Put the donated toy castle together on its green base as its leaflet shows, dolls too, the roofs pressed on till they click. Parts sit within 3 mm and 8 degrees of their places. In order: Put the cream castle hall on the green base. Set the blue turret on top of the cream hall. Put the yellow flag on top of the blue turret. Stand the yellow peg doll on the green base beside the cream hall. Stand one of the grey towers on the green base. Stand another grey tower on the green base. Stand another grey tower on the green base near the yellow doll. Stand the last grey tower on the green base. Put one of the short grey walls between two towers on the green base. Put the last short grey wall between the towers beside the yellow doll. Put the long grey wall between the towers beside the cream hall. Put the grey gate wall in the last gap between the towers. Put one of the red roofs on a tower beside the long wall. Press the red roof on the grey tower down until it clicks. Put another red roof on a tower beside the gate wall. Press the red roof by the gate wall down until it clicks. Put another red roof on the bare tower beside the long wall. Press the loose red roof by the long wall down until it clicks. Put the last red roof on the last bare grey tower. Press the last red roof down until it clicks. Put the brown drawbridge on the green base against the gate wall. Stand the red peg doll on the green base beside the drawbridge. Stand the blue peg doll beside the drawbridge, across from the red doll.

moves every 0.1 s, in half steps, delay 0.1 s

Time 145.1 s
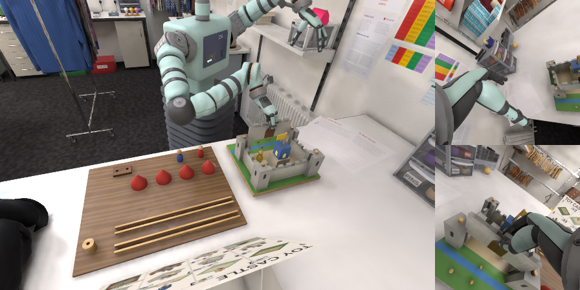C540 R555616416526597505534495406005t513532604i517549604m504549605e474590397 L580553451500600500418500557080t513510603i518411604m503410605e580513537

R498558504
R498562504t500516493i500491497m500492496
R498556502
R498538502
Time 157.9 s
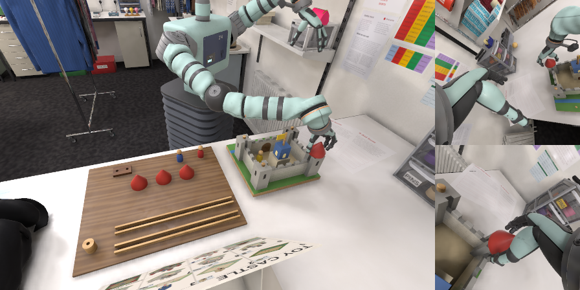C540 R592619390500600500595500533060t513503604i518576606m503575605e504583408 L580553451500600500418500557080t513510603i518411604m503410605e580513537

R498474502t500512500i500490500m500488500
R498476504t500509500i500490500m500495500
R498482504t500503500i500494500m500495500
R498488502t500503500i500496500
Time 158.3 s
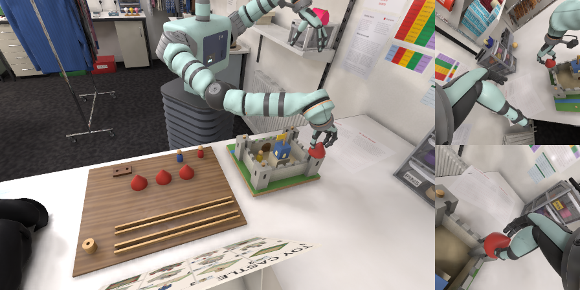C540 R592615389500600500595499533035t513516604i518563606m504564605e504581408 L580553451500600500418500557080t513510603i518411604m503410605e580513537

Ri500497499m500498500
R498498504t501510498i499493498m500497499
R498502504t500501500i500499500m500499500
R498506504i500502500
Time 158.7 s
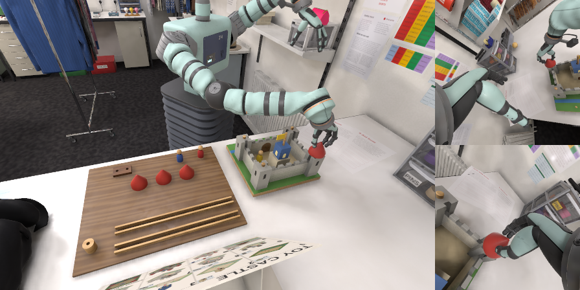C540 R592615389500600500595499533025t513521604i518557604m504560605e504581407 L580553451500600500418500557080t513510603i518411604m503410605e580513537

R498512504t500496501i500504501
R498518504i500502500
R498522502t500499500
R498526500
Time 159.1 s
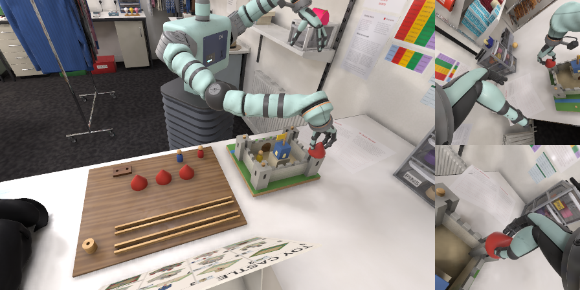C540 R592617390501600500595499533035t513515605i518561605m503563605e504582408 L580553451500600500418500557080t513510603i518411604m503410605e580513537

R496530500t499504500m500499500
R496530500t500512498i500495499m500496499
R498526498
hold
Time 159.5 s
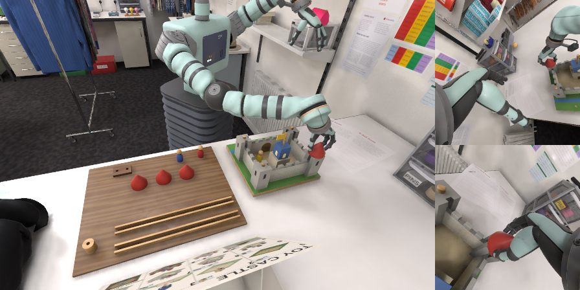C540 R592619390501600500595499533041t513511605i518563605m503566605e504583408 L580553452500600500418500557080t513510603i518411604m503410605e580513537

Rt500513499
hold
Rt500510500i500496500m501496500
R498516498t500504500i500499500m500499500
R496506498t500500499i500501500m500501500
R498494498502500502500t500499500i500501500m500502500
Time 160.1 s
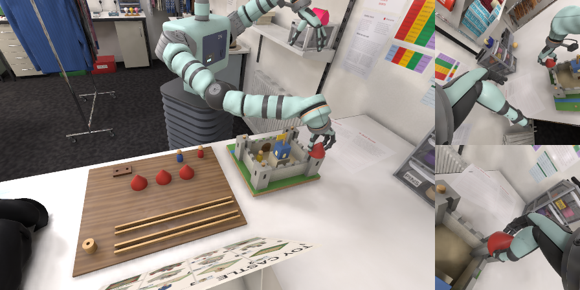C540 R592619390501600500595499532042t513511605i518563605m503566605e504583409 L580553451500600500418500557080t513510603i518411604m503410605e580513537

R498476498t500498500i500501500m500502500
R494442500500502500500t500498500i500502500m500503500
R486414504t500495500i500508500m500506500
R466408506500504500500t500490500i500513500m500510500
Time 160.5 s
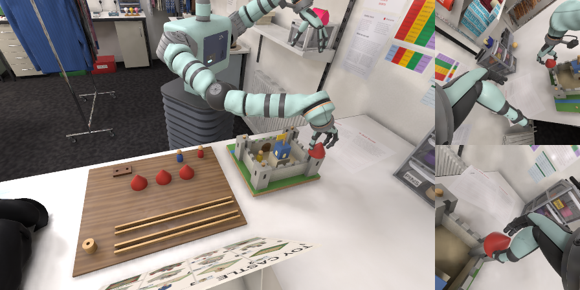C540 R592614389500600501595500532046t513509604i518566605m503569605e504580407 L581553450500600500418500557080t513510603i518411604m503410605e580513537

R444414503500506500500t500487500i500515500m500513500
R422438499500508500500m501510500
R404464497502508502500
R396486497502508502500
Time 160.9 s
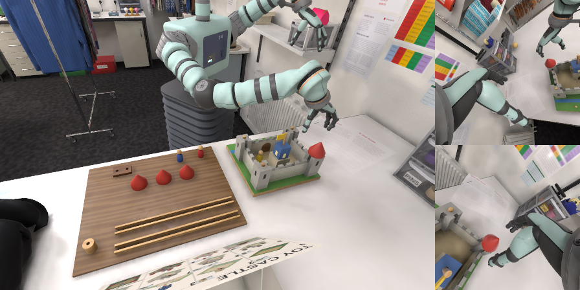C540 R581597389501600500596499527073t513496604i518582605m503582605e493577399 L580553451500600500418500557080t513510603i518411604m503410605e580513537

R394500497502508502500
R394508499502506502500
R396514501502506502500
R396518501502508502500
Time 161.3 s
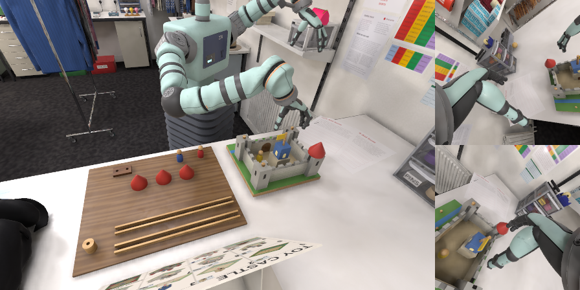C540 R558596388500600500598500522077t513494604i518583605m504584605e469580392 L580553450500600500418500557080t513510603i518411604m503410605e580513537

R396518499502508502500
R396518499502508502500
R396520499502508502500
R396520497502508502500
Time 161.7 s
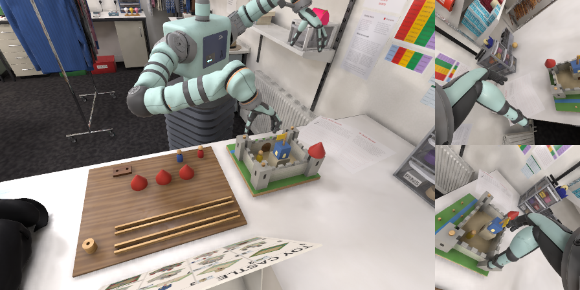C540 R538600387500600500599500516077t513494604i518583605m504584605e444580393 L580553451500600500418500557080t513510603i518411604m503410605e580513537

R396520497502506502500
R396520499502506502500e397486543
R396522499500508502500e409504549
R400528499500508502500
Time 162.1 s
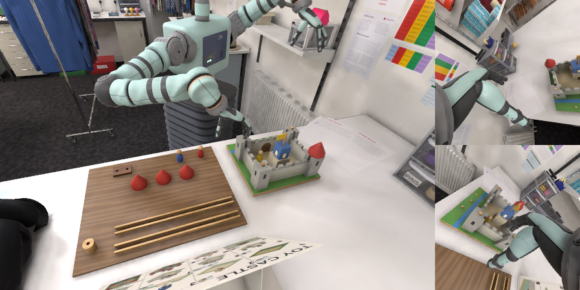C540 R512605386501600501599499510077t513494604i518583605m504584605e421576400 L580553451500600500418500557080t513510603i518411604m503410605e580513537

R400534499500508502500i499501500
R404542497500508502500
R410552497500508502500
R422566499500508502500
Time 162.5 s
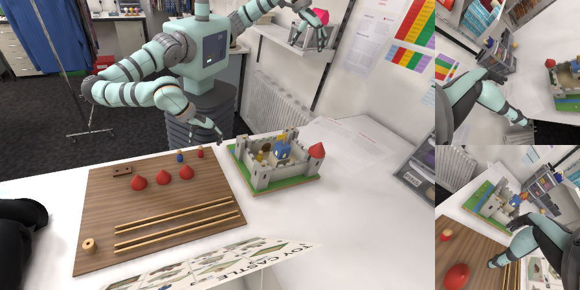C540 R491613386501600500600499504077t513494604i518584605m504584605e404583414 L580553451500600500418500557080t513510603i518411604m503410605e580513537

R438574499500508502500
R460572499500506502500
R478562502500504502500e498542530
R492544502e504532518
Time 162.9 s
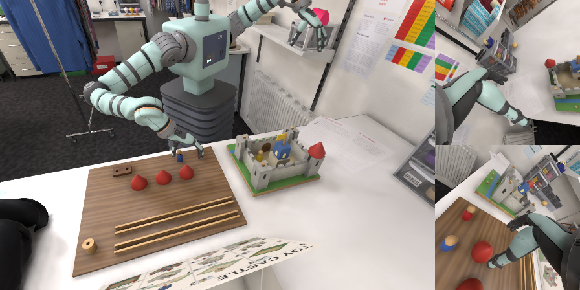C540 R478629385501600501600499499077t513494604i517584605m504584605e397594426 L580553451500600500418500557080t513510603i518411604m503410605e580513537

R498526502500502502500e504518508
R500512502
R500502504
hold
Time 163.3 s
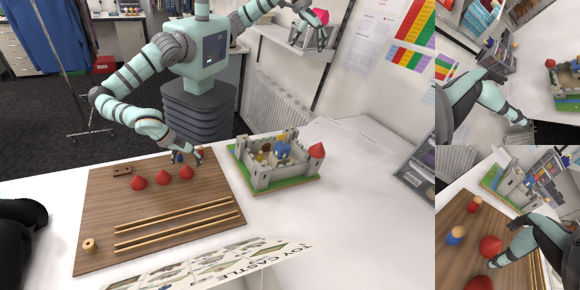C540 R477636385500600501600500497077t513494604i517584605m504584605e398599428 L580553451500600500418500557080t513510603i518411604m503410605e580513537

hold
R498508502t500504500i500496500m500497500
R500522502t500506500i500494500m500495500
R502536504498500500500t499506500i500494500m500495500
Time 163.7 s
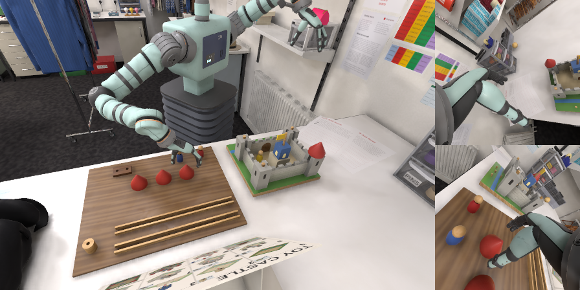C540 R477637385500600501600500497075t513495604i517583605m504583605e398600428 L580553451500600500418500557080t513510603i518411604m503410605e580513537

R502544504t499506500i501494500m500495500
R500536504t500506500i501494500m500495500
R500522504t500506500i500494500m500495500
R500508502498500498500t500505500i500494500m500495500
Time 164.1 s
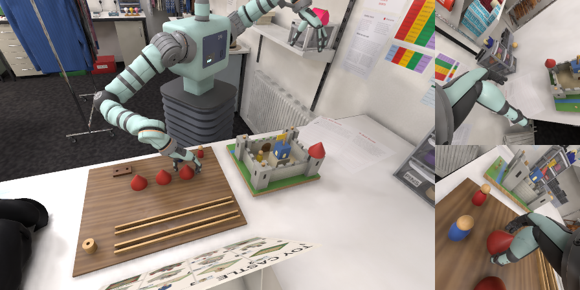C540 R477646385499600500600501498060t513503604i518574605m504576605e399605431 L580553451500600500418500557080t513510603i518411604m503410605e580513537

Rt500505500i500494500m500495500
Rt500500501i500499500m500495500
Rm500495500
Rt500503500i500498500m499500500
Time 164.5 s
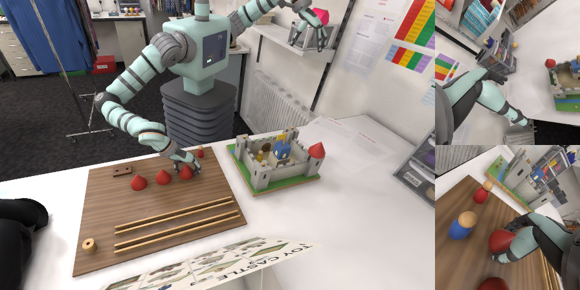C540 R477648385500600499600500498052t513506604i518570605m504571605e400606432 L580553451500600500418500557080t513510603i518411604m503410605e580513537

Rt500509499i500495500
Rt501513499i500493500m500499500
Rt501512499i499492500m501497500
Ri499491499m501495499
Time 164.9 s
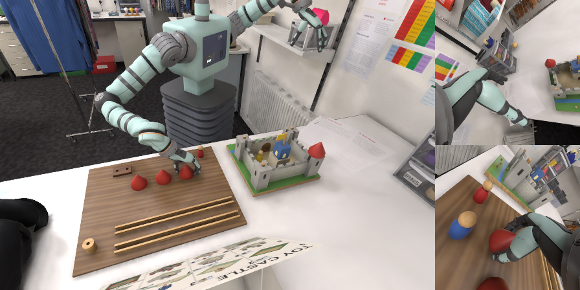C540 R477648385500600499600500498050t513508605i518570605m503571605e400606432 L580553451500600500418500557080t513510603i518411604m503410605e580513537

hold
Rt500511499
Rt500512499m500497500
hold
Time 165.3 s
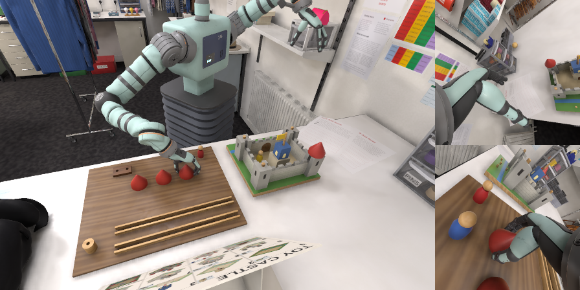C540 R477648385500600499600500498050t513507604i518569605m504570605e400606432 L580553451500600500418500557080t513510603i518411604m503410605e580513537

hold
R502480502
R504460504500498500500
R512436508500496500500e496468476
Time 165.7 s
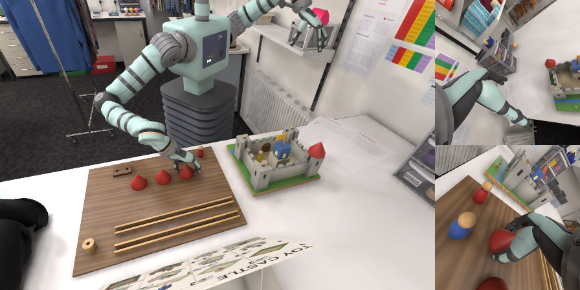C540 R477647385500600500600500498050t512507604i518569605m503570605e399605431 L580553451500600500418500557080t513510603i518411604m503410605e580513537

R524414512500494500500e498458466
R546410521500492500500e511452452
R566416529500492500500e523452442
R580430533500492500500e537454437
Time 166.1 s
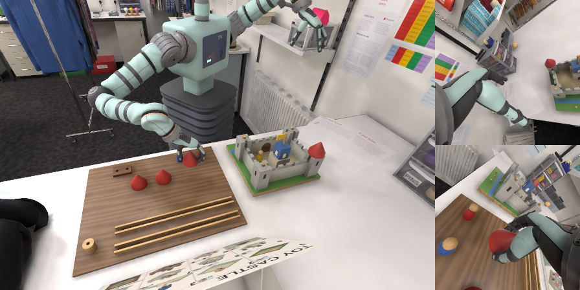C540 R483630387500600499600500502050t512507604i518569605m503570605e400596424 L580553451500600500418500557080t513510603i518411604m503410605e580513537

R589444537500490500500e551462435
R595454539500490498500
R597462541500492498500
R599466541502492498500e583482441
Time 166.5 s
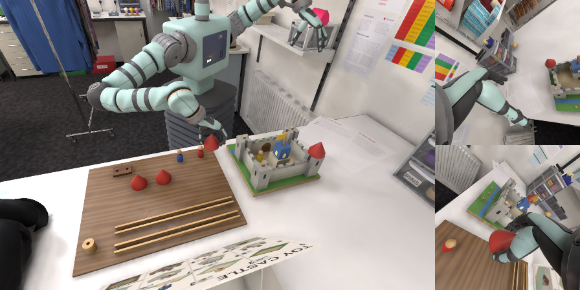C540 R499619393499600499600501508050t512508604i518569605m503570605e410586409 L580553451500600500418500557080t513510603i518411604m503410605e580513537

R601470543502490496500e595502449
R601472543500490496500e603512457
R603472543500490498500e610516466
R603472543500492498500e616516474
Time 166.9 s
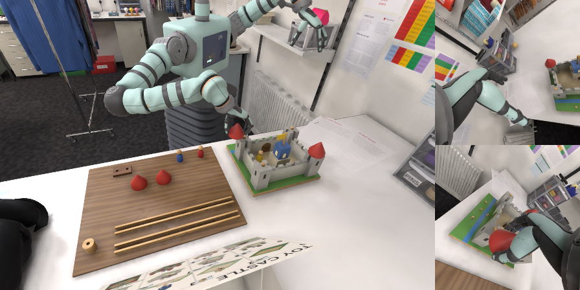C540 R524612403499600499599501515050t512508604i518569605m503570605e431584397 L580553451500600500418500557080t513510603i518411604m503410605e580513537

R603472543500492496500e616514484
R603476545500490496500e620514494
R603476545500490498500e620510504
R603482545498490498500
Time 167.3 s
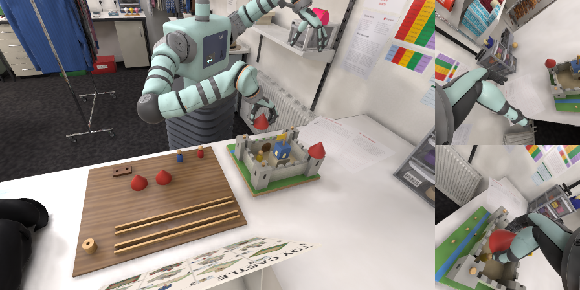C540 R546607412500600500598500522050t512508604i518569605m503570605e456587393 L580553451500600500418500557080t513510603i518411604m503410605e580513537

R603488545498490498500t502512499
R601504545500492498500
R595520541500492498500
R570538533498492496500
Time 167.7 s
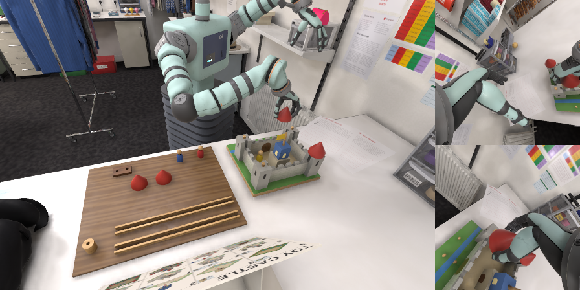C540 R566605419499600500596501527050t513508604i518569605m503570605e481587397 L580553451500600500418500557080t513510603i518411604m503410605e580513537

R542552523498494496500
R518546512
R504528506
R500514504
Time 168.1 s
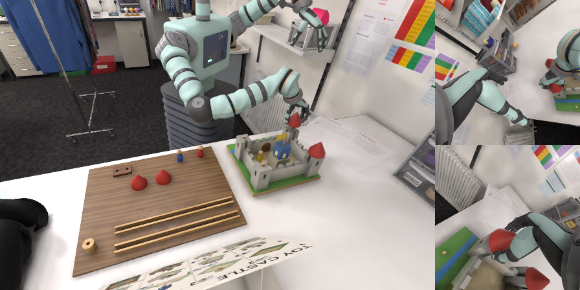C540 R580614425500600500595500532050t513508604i518569605m503570605e489592403 L581553451500600500418500557080t513510603i518411604m503410605e580513537

hold
hold
hold
R498498502
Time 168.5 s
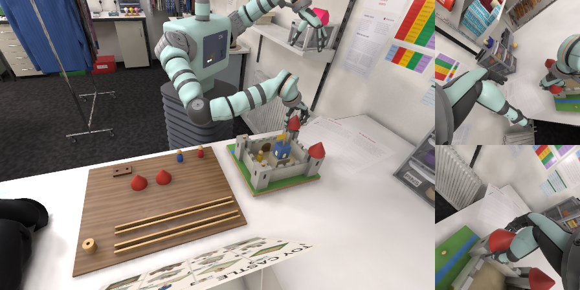C540 R580617425501600499595499532050t513508604i518569605m503570605e489594403 L580553451500600500418500557080t513510603i518411604m503410605e580513537

R496502500500498500500t500512499
R496504500
R498506502
R498508504
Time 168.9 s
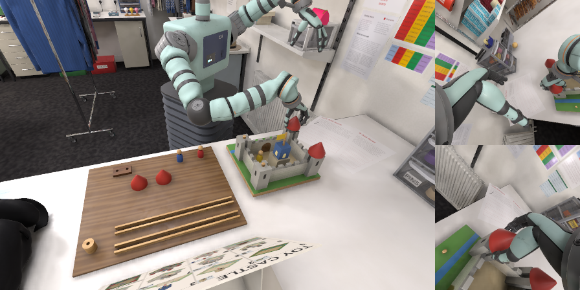C540 R580618425501600499594499533050t513508604i518569605m503570605e489594403 L580553451500600500418500557080t513510603i518411604m503410605e580513537

R500508504
R500506502e502512506
R498508502
R498506504
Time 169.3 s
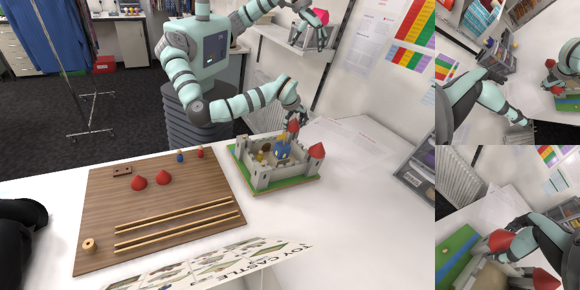C540 R580620425501600499594499533050t513508604i518569605m503570605e489596404 L580553451500600500418500557080t513510603i518411604m503410605e580513537

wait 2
R500500502t500509500i500494500
R500498502t500503500i500498500m500499500
Rt500499500i500501500m500501500
R498498502t500499500i500501500m500502500
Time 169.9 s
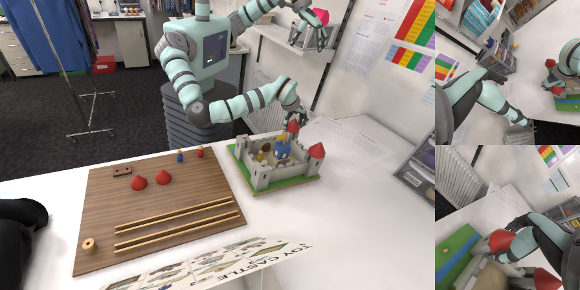C540 R580621425501600499594499533052t512506604i518570605m503570605e489597404 L580553451500600500418500557080t513510603i518411604m503410605e580513537

R498494502t500499500i500502500m500502500
R498490502t500498500i500502500m500503500
Rt500496500i500505500m500504500
R500494504
Rt500498500
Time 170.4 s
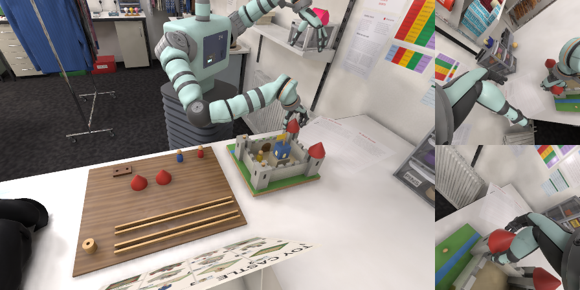C540 R579620424501600500594499533056t512505604i518572605m503573605e489596404 L580553451500600500418500557080t513510603i518411604m503410605e580513537

hold
R498494502t501504500i500496500m500497500
R498486502t501509500i500490500m500491500
R498476502t500513500i500487500m500488500
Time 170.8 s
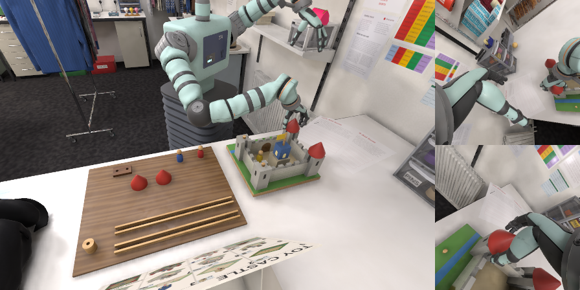C540 R580620425501600500594499533060t512503604i518575605m503575605e489596404 L580553451500600500418500557080t513510603i518411604m503410605e580513537

R498474504t500512500i500489500m500489500
R498478504i500495500m500498500
R498482502t500499500i500499500m500499500
R498488502t500502500i500499500m500498500
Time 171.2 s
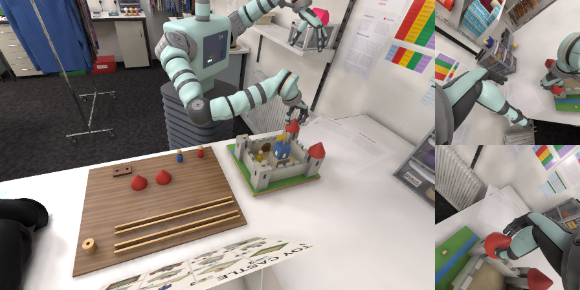C540 R579616425501600499594499533034t513516604i518562605m503563605e489593403 L580553451500600500418500557080t513510603i518411604m503410605e580513537

Rt501510498i500493499m500495499
Rt500501500i500499500m500498500
R500502502t500505499i500497499m500498499
R500506502t499497501i500503501m500500501
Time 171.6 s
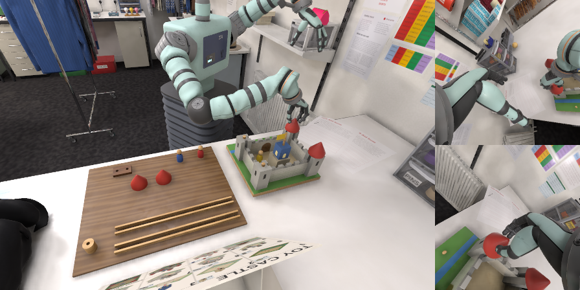C540 R579614425501600499594499533026t513521604i518558605m503560605e490593403 L580553451500600500418500557080t513510603i518411604m503410605e580513537

R498512502
R498520502
R500524502t500499500
R498528502m501498499
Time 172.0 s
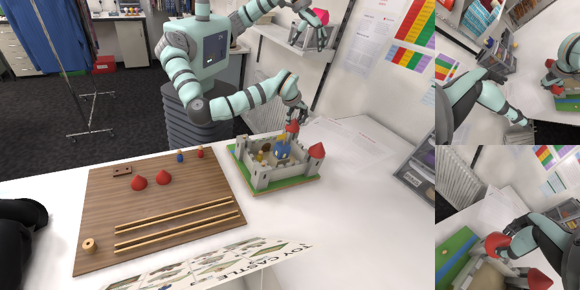C540 R579617425501600499594499533033t512516605i518562606m503562606e489594403 L580553451500600500418500557080t513510603i518411604m503410605e580513537

R498530502t501504500
R498530500t501507499i500495499
R498526500t502513499i500492499m500494499
hold
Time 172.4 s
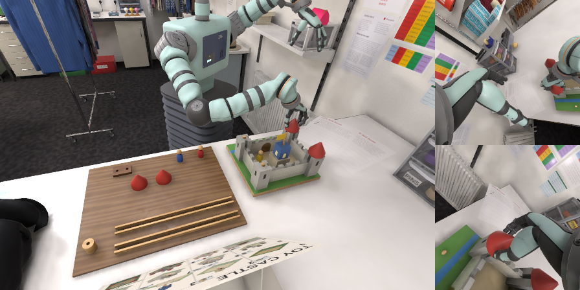C540 R580619425502600499594498533042t511511605i518564606m503565605e489596404 L580553451500600500418500557080t513510603i518411604m503410605e580513537

hold
R498518500t502510499i500494499m500496500
R496508500t501503500i500498500m500499500
R498496500t500499500i500501500m500501500
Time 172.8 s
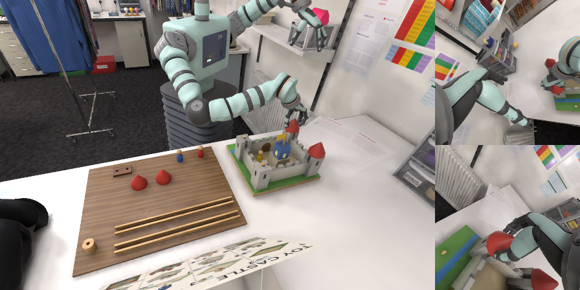C540 R580619425502600499594498533042t511511605i518564606m503565605e489596404 L580553451500600500418500557080t513510603i518411604m503410605e580513537

R498478500t500498500i500501500m500501500
R494444500t500498500i500502500m500502500
R490416498498502500500t500495500i500507500m500505500
R478410482498506500500t501491500i500512500m500510500e496452480
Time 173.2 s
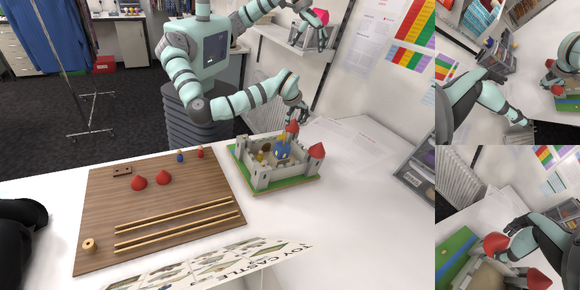C540 R580613424501600499594499533045t511509604i518565606m503567605e489592402 L581553450500600500418500557080t513510603i518411604m503410605e580513537

R463416463500508500500t501486500i500515500m500515500e478456476
R447440443502510500500t501490500i500512499m500512500e456466471
R437462429500510500500e440478473
R431484423500510502500
